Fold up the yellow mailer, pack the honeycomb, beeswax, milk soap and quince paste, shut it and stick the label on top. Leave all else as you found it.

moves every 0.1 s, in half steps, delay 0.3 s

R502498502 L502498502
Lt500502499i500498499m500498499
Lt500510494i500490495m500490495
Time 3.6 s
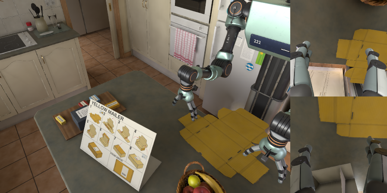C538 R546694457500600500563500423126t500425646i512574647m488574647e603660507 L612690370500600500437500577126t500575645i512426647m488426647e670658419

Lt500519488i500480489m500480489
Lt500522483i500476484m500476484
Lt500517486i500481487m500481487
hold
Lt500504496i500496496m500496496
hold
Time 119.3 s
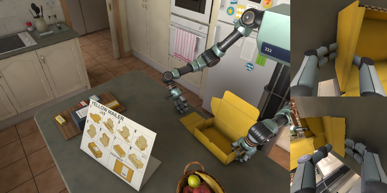C538 R555727494543561433467579552030t500476645i512523647m488523647e603671557 L609732410485596523447473580004t500512644i512491644m488491644e685679440

L505500497514500509500
L505500497511500508500
L503498496509500508500
hold
hold
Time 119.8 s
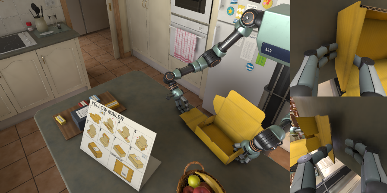C538 R556727494542561433468579552030t500476645i512523647m488523647e605672559 L610732410478592532449461577004t500512644i512491644m488491644e689680435

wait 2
L504498501
R504498501 L506498499
L508498500
R504498503
hold
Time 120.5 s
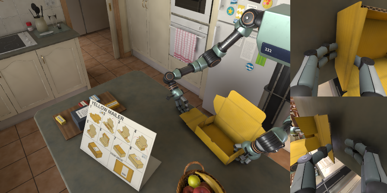C538 R557727494542561433468579552030t500476645i512523647m488523647e605672559 L610731409477591534450459576004t500512644i512491644m488491644e690680434

hold
hold
R511498486
R518498473
R523498468 L502498498500500500500
R522498470 L502498500496500497500
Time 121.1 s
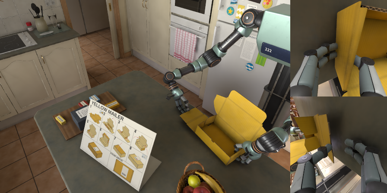C538 R557727494542561433468579552030t500476645i512523647m488523647e606672559 L611732410477591534450459576004t500512644i512491644m488491644e691680434

R517498477 L500498502491500494500
R511498484 L499498506487500491500
R508498491 L499500506486500491500
L499502504486500491500
L502508502487500491500
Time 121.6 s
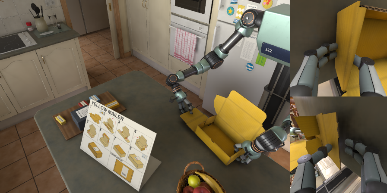C538 R561727486542561433468579552030t500476645i512523647m488523647e609674556 L610731410481594529448465578004t500512644i512491644m488491644e688680437

L502512500489500492500
hold
L504512499
hold
hold
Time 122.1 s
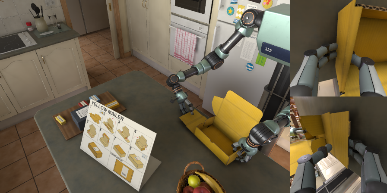C538 R562727486542561433468579552030t500476645i512523647m488523647e609675556 L610732410487597519446477581004t500512644i512491644m488491644e685679441

hold
hold
R500498498
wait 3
R504476491498500500500 L502512502501500494500
R509456486495500497500 L501510504504502493500
R511446484493500496500 L501510504
R511446484495500497500
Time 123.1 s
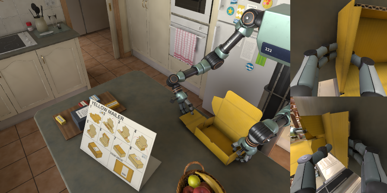C538 R562724485542560432468580551030t500476645i512523647m488523647e609675556 L610732410489598519446478581004t500511643i512491644m488491644e684679441

R513450478496500497500 Lt500483492i500513494m500514494
R518456473
R520456469
R520458471498500500500
R512474480
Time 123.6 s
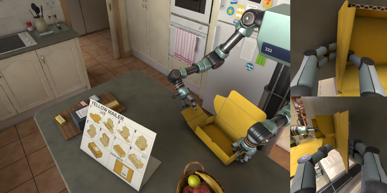C538 R566711479543557430470582549031t500476645i512523647m488524647e611675557 L610732410490598520446478582004t500511643i512490644m488490644e683678441

R506490493498500498500
Rm500499499
hold
Rm500498499
Ri500499500m500498500
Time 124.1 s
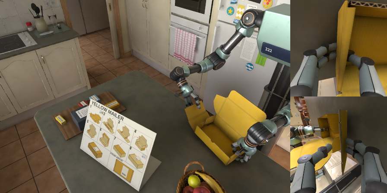C538 R568707476544556430471583548031t500476645i512523647m488524646e612676556 L610732410490598520446478582004t500511643i512490644m488490644e683678441

R506492489
R518480471
R527470458
R530468453i500499500
R530476453
R530488451502500502500
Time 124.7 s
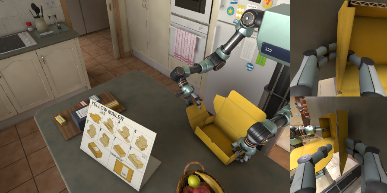C538 R571703471543556430471583548030t500476645i512523647m488523646e613677553 L610732410490598520446478582004t500511643i512490644m488490644e683678441

R530498451504500503500
R530500451504500503500
R524500462i500501500
Lt500484493m500515493
R506500493
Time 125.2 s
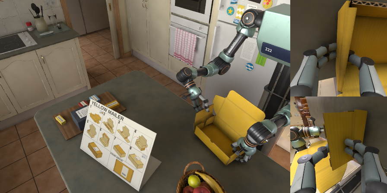C538 R578701459543558431469581550030t500475645i512522647m488523646e619680542 L610732410490598520446478582004t500511643i512490643m488490644e683678441

Rt500503499i500499500 L501510504502500498500
Rt500504499m500497500
Ri500498500m500496500
R506498493t500494500i500509500m500507501
R506496491t500490499i500513499m500511500
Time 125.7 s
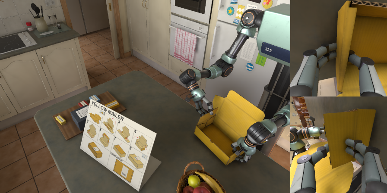C538 R579701457542559432469580551034t500474646i512524647m488525646e620680540 L610732410491598520446479581004t500511643i512490643m488490644e683678440

R506494491t500489499i500512500m500511500
R503492495t500495500i500505500m500508500
R503494495i500500501
R503498495t500501500i500498500m500501500
R506508491m500499500
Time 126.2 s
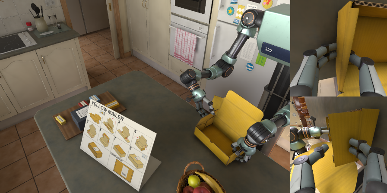C538 R580699456542559431469581550056t500463645i512536647m488537647e620680539 L610732410491598520446478581004t500511644i512491643m488491644e683678440

R509520487500500500500
R512526482i500497500m500498500
R515526476502500500500m500496500
R520518469502500502500i500499500m500495500
R523510468504500503500m500495500
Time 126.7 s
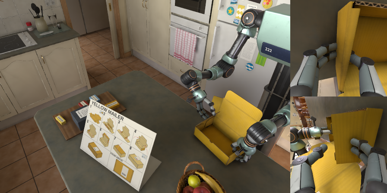C538 R581702454542559432469580551056t500464645i512535647m488540646e622680537 L610732410491598520446478581004t500512644i512491643m488491644e683678440

R517504475i500501500m500497500
R509502487
hold
Rm500501500
hold
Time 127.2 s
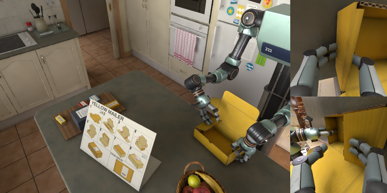C538 R585705447542562433468579552052t500464645i512533646m488533646e626681531 L610732410491598520446478581004t500512644i512491643m488491644e683678441

R497502505498500500500t500508500i500492500m500492500 L504510503
R486504520495498497500t500502500i500498500m500499500 Lt500482492i500512496
R476508530491496494500t500510498i500492499m500493499
R471508533489496494500t500519495i500486497m500486497
R474510529489498494500t500525491i500482495m500482495
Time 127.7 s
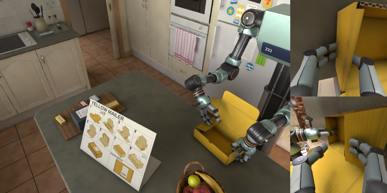C538 R584705449542560432468580551043t500468645i512528646m488529646e624681533 L610732410490598520446478581004t500512644i512491643m488491644e683678441

R478516528489498494500t500521493i500484496m500484496
R482520527489498492500t500491505i500507504m500506504
R482524527489500492500i500515506m500511505
R488520520491500494500t500485506i500517505m500511504
Ri500511502m500506501
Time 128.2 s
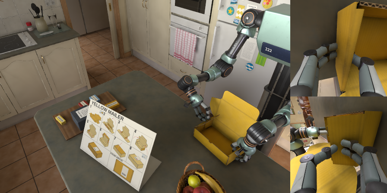C538 R578708456547551428472586542000t500493638i512510642m488511642e617679541 L610732410491598520446478581004t500512644i512491643m488491644e683678441

R500502500i500508501m500502500
Ri500509502
Rm500501500
R502504500498500498500t500492500i500518501m500510500
R502508502495502497500t500489500i500522500m500515500
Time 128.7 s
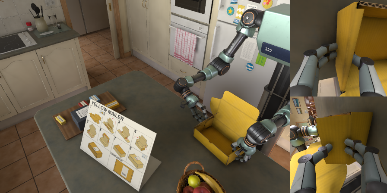C538 R576711460549545426475589538029t500476645i512522646m488522646e615678543 L610732410490598520446478581004t500512644i512491643m488491644e683678441

R501514504493502494500i500524500m500515500
R501512504493500494500i500511500m500509501
R501514504493500494500i500496500m500511502
R502510502i500491500m500503501
R505506497505500503500i500492500m500498500
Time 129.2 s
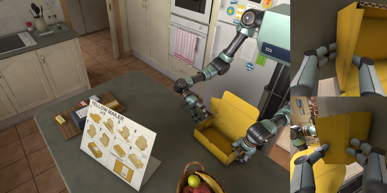C538 R575713461550540423478592534056t500466646i512544647m488533646e615678544 L610732410490598520446478581004t500512644i512491643m488491644e683678441

R511504488520500512500i500495500
R511504484533500521500
R511506486536500524500
R511510486536500524500t500501500m500499500
R509516487536500524500
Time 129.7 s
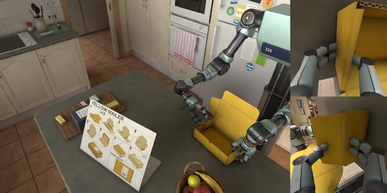C538 R576715460548548427474588540053t500465646i512534647m488535647e617679542 L610732410491598520446478581004t500512644i512491643m488491644e683678441

R506524489531500520500
R506534493522500515500t500502500
R503534496514500509500
Rt500503500
hold
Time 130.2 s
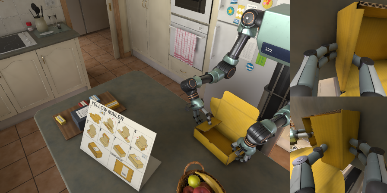C538 R578722457535577446458564565053t500464646i512534647m488534647e624680533 L610732410490598520446478581004t500512644i512491643m488491644e683678441

hold
hold
Rt500503500
hold
hold
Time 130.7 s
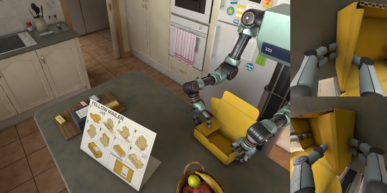C538 R578724457534579449457561566052t500465646i512534647m488534647e624680531 L610732410490598520446478581004t500512644i512491643m488491644e683678441

hold
hold
R500516502498500500500t500501500i500495500m500495500
R500528502500500500500
R500524502514500509500i500494500m500495500
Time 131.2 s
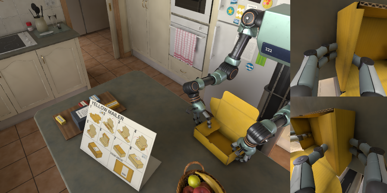C538 R578724457533579449457561566051t500465646i512534647m488534647e624680531 L610732410490598520446478581004t500512644i512491643m488491644e683678441

R500512498529500520500t500501500i500494500m500495500
R503506496538500524500t500501500i500494500m500495500
R502504498538500524500t500501500i500494500m500495500
R500502502525500517500t500501500i500494500m500495500
R499504504i500494500m500495500
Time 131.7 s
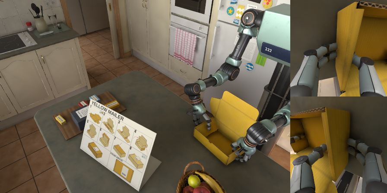C538 R578728457526588459452548573046t500464646i512526647m488527647e629680525 L610732410490598520446478581004t500512644i512491643m488491644e683678441

R499506506504500503500i500499500m500495500 Lt500481491i500511496
R497506505504500501500t500501500m500495500
R497506505m500495500
R499506504502500500500m500495500
R499506504502500502500t500501500m500495500
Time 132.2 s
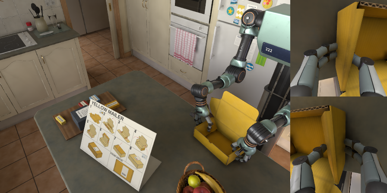C538 R578729458517595474448531580039t500463646i512521647m488519647e632679520 L610732410490598520446478581004t500512644i512491644m488491644e683678441

R499506504m500498500
R499504504502500500500t500510498i500492498m500494498
R499504504t500521495i500485495m500489495
Rt500527492i500481492m500483492
Rt500520494
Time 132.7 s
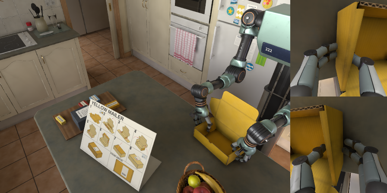C538 R577730459516595475448530580038t500463646i512521647m488514647e632679520 L610732410490598520446478581004t500512644i512491644m488491644e683678441

Rt500518494i500486495m500480492
hold
Rt500518494
Rt500518494
hold
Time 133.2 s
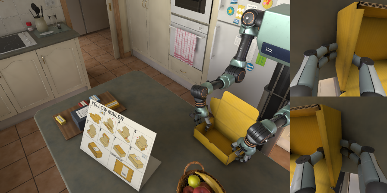C538 R577731459516596476448529580017t500475644i512509644m488509645e632679520 L610732410490598520446478581004t500512644i512491644m488491644e683678441

hold
hold
hold
hold
hold
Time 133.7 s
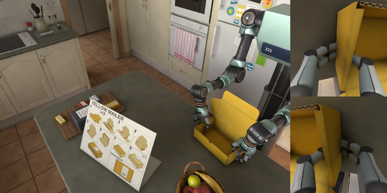C538 R577731459516596476448529580015t500477644i512508644m488508645e632679520 L610732410490598520446478581004t500512644i512491644m488491644e683678441

R503498495i500487494
R506498493498500498500
R506496491
R506496489499500496500
hold
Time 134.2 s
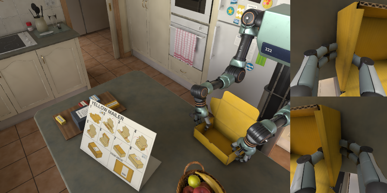C538 R577731459516596476448529580014t500477644i512508644m488508645e631679520 L610732410491598520446478581004t500512644i512491644m488491644e683678441

hold
Rt500514495i500486493m500480490
hold
hold
hold
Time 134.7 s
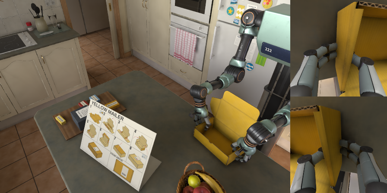C538 R577731459518596476448529580013t500478643i512508644m488508645e631679520 L610732410491598520446479581004t500512644i512491644m488491644e683678441

hold
R505496495
R502494498
R499494504
R496494507500500500500
R496494509t500517494i500484493m500480491
R494496509
R494498509t500520493i500487494m500483492
hold
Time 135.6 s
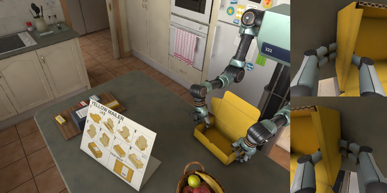C538 R577730460518595476448530580012t500477644i512506643m488506645e630679521 L610732410490598520446478581004t500512644i512491644m488491644e683678441

hold
hold
hold
hold
hold
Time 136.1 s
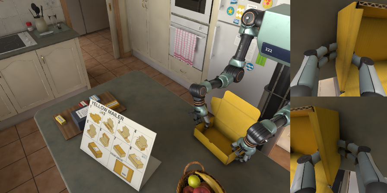C538 R576730461518595476448530580011t500476644i512504643m488504645e630679521 L610732410490597520446478581004t500512644i512491644m488491644e683678441

hold
R494496509
R491496513
R491498513 Lt500481490i500510496m500513494
R494498511t500520492i500491496m500487494
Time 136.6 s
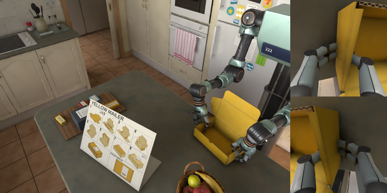C538 R576729461518595476448530580010t500476644i512503643m488503645e630679522 L610732410490597520446478581004t500512644i512491644m488491644e683678441

Ri500492497
hold
Rt500522491
hold
R494498507m500488494
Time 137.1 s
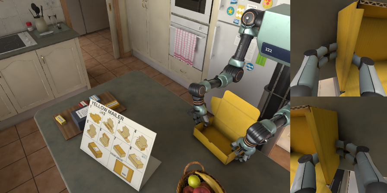C538 R575730462518595476448530580005t500478645i512499642m488499644e629679522 L609732411490597521446477581004t500512644i512492643m488491644e683678441

hold
R494496507
hold
R494498507
R494508507
R496518507
R496522507
R499524506
R499526506i500494497m500490494
R499526506i500493497m500489494
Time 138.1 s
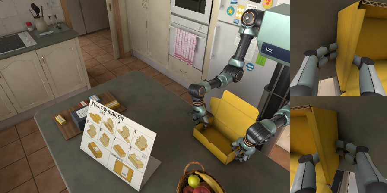C538 R575731462518595476448530580004t500478645i512499642m488499644e629679523 L609732411490597520446478581004t500513644i512492643m488491644e683678441

hold
R499524504
hold
hold
R502518502t500518494i500496499m500493497 L507506497500500498500t500484493i500507498m500509496
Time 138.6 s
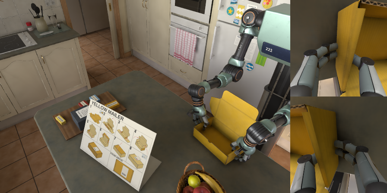C538 R575732462518595475448531580004t500476645i512497640m488497642e629679523 L609732411490597520446478581004t500513644i512492643m488491644e682678441

R502514500t500506498i500499500m500497499 L506502499500500500500t500495498i500502499m500503499
R505510497t500499500i500501500m500501500 L506500499t500501500i500499500m500499500
R507504495500500500500t500498500i500502500m500502500 L506498499t500502500i500498500m500498500
R507498493t500498500i500504501m500504501 Lt500503500i500497500m500497500
R507492495t500497500i500505501m500504501 Lt500503500i500496500m500496500
R506492499t500488500i500526504m500525503 Lt500513500i500485502m500485502
Rt500491500i500526504m500526503 L504498501t500515500i500480502m500481502
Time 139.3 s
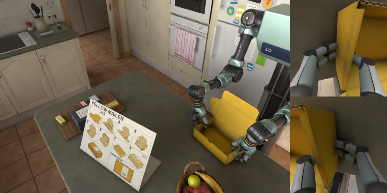C538 R575733461518595475448531580009t500473645i512499641m488499642e630680523 L610731411490597520446478581010t500516645i512489644m488489644e683679441

R502498500t500496501i500521504m500523503 Lt500515500i500486502m500487502
Rt500502500i500510502 Lt500510500i500494501
Rt500503500i500505501
Rt500503500i500504501m500504501 Lt500501499
Rt500503500i500504501m500504501 Lt500499500
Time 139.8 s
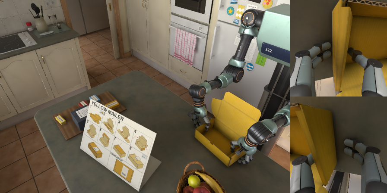C538 R576732461518595475448531580044t500465646i512525646m488525646e630680522 L610731411490597520446478581045t500534645i512471646m488472646e684679441

Rt500503500i500504501m500504501 Lt500497500
Ri500505501m500505501 Lt500496500
R502500502498500500500 Lt500495500
Rt500502500i500505501m500505501 Lt500494500
R501502504t500502500i500505501m500505501 Lt500494500
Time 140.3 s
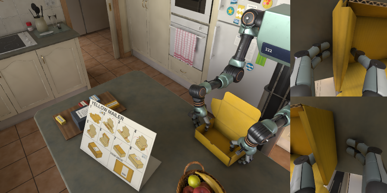C538 R576732461518595475448530580042t500468646i512527646m488527646e630679522 L610731411490597520446478581048t500536645i512471646m488471647e684679441

Lt500495500
Lt500496500
hold
Ri500505502m500505501 Lt500497500
hold
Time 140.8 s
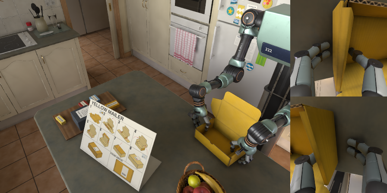C538 R576731461518595474448531579043t500469646i512528646m488528646e630680522 L610731411490597520446478581043t500531645i512471646m488471647e683679441

R501496504502500500500 Lt500499500i500504500m500505500
R502472500504500503500 L502496500502500502500
R505448495503500505500m500502500 L502494500501500504500t500500499i500504500m500505500
R506434493500502502500i500499499m500498499 Li500504500m500505500
R507438497495500497500t500501499i500497498m500497499 L504496499500500502500i500504500m500505500
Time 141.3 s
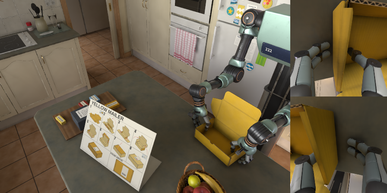C538 R576729461517596476448530580046t500469646i512532648m488532647e631680522 L610731411489597521447477581039t500530646i512473646m488474647e684679441

R502436502486500491500i500497499m500497500 Lt500500501i500504500m500505500
R504442501476500485500m500498500 Lt500500501i500504500m500505500
R516448489471500480500i500499500 Li500504500m500505500
R538460471468500477500 Lt500499499i500504500m500500499
R556472454464500476500t500500501 Li500504500
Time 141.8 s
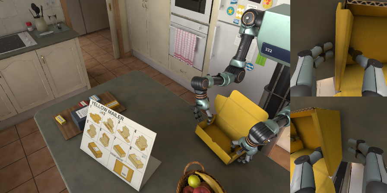C538 R577713459521592467450539577043t500470645i512530647m488530647e628679523 L610731410488597521447476581035t500532646i512479646m488480647e685679441

R569476442460500474500 L504498501t500497499i500501500m500502499
R571478441460500474500 Lt500487497i500507498m500509498
R563482450464500476500 Lt500478494i500514495m500516495
R536490473478500487500 Lt500475491i500518492m500519493
R512496492 Lt500484494i500514494
